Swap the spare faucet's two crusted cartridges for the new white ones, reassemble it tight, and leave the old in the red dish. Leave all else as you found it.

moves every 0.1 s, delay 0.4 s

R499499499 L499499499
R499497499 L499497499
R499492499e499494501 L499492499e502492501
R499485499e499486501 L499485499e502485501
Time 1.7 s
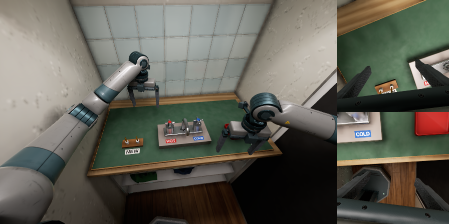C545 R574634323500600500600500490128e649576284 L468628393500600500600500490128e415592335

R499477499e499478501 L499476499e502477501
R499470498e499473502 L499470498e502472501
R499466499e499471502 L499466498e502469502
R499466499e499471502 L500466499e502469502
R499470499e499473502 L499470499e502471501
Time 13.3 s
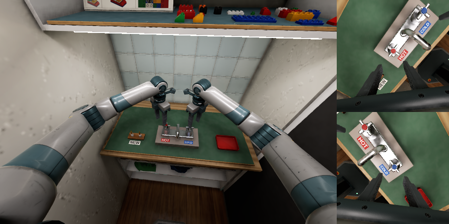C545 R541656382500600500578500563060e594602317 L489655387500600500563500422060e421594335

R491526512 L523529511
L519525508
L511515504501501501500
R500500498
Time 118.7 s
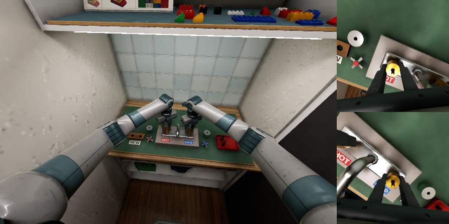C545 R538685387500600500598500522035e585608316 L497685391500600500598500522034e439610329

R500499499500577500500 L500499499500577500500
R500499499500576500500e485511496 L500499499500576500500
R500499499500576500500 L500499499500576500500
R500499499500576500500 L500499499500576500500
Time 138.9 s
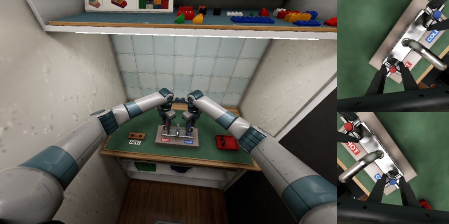C545 R537675388500600500578500563037e586606317 L497675392500600500563500422036e434600335

hold
L500498498
L500499498500500500500
R500499498 L500498498
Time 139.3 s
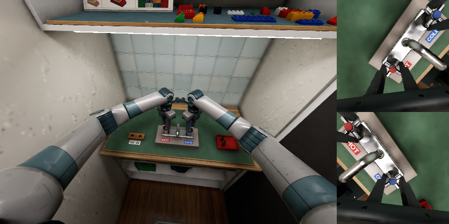C545 R537675387500600499578500563037e586607316 L497675391500600500563500422041e433600334

R500494498 L500493499
R500487498 L500486499
R500475499 L500475499
R501467497 L498467497e495484507
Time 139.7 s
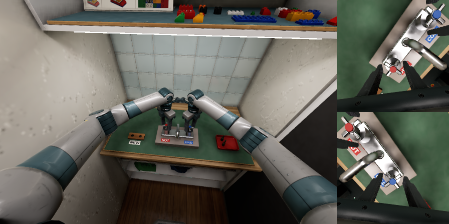C545 R537674387500600500578500563059e586607316 L497675391500600500563500422058e433600335

R510464486 L487464489
R521467474e533493492 L474467479
R533473461 L460473468
R539479453 L453479462
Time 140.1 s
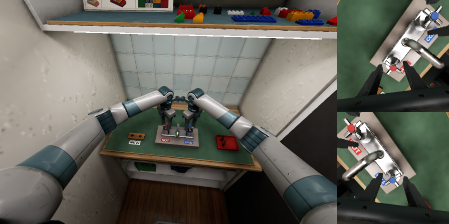C545 R537670387500600500578500563059e588604317 L497670391500600500563500422058e431597335

R537485455e550498477 L455485464
R530490462e542492482 L462489470
R520494476e527490490 L476494481
hold
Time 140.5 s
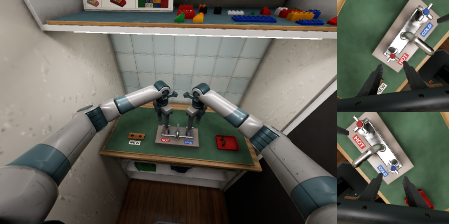C545 R544660379500600501578500563059e601604312 L489660384500600501563501422058e416595333

hold
R501500497
hold
hold
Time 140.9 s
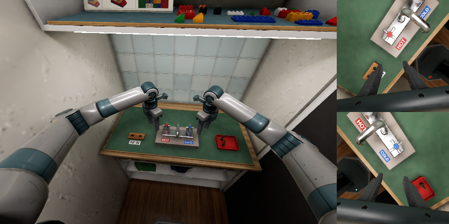C545 R554656368500600501578500563059e613602308 L477656376500600501563500422058e405595331

hold
L500499498
hold
hold
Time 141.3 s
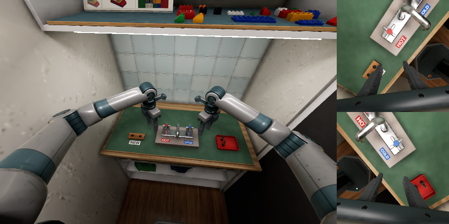C545 R554657367500600500578500563059e613602307 L477657376500600500563500422058e405595330

hold
hold
hold
hold
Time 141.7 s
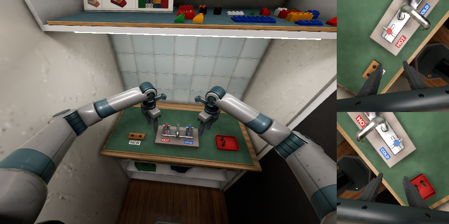C545 R554657367500600500578500563059e613602307 L477656376500600500563500422058e405595330

hold
hold
hold
hold
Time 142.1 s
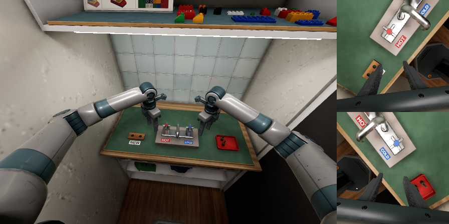C545 R554657367500600500578500563059e613602307 L477657376500600500563500422058e405595330

hold
hold
hold
hold
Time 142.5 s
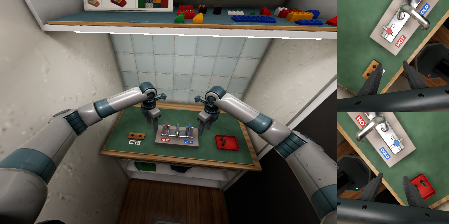C545 R554657367500600500578500563059e613602307 L477657376500600500563500422058e405595330

done
